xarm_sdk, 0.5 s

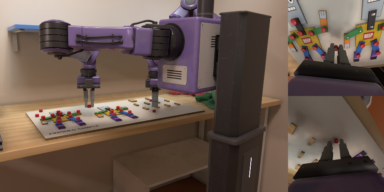R 311 -13 50, 0 0 -100, -70 71 0, 25. L 436 267 67, 0 1 -100, -51 -86 0, 15. Base. Camera -518 834 321, 72 -67 -19, -68 -73 1
right.set_servo_cartesian([311.0, -12.6, 50.3, 179.9, 0.3, -135.5])
right.set_gripper_position(223)
left.set_servo_cartesian([436.2, 266.9, 67.0, -179.7, 0.4, -30.5])
left.set_gripper_position(134)
base.move(0.0, 0.0, 0.0)

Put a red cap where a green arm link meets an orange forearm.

right.set_servo_cartesian([310.8, -12.4, 50.4, 179.9, 0.3, -135.5])
left.set_servo_cartesian([445.6, 222.6, 60.0, -179.9, 0.1, -30.5])
left.set_gripper_position(0)
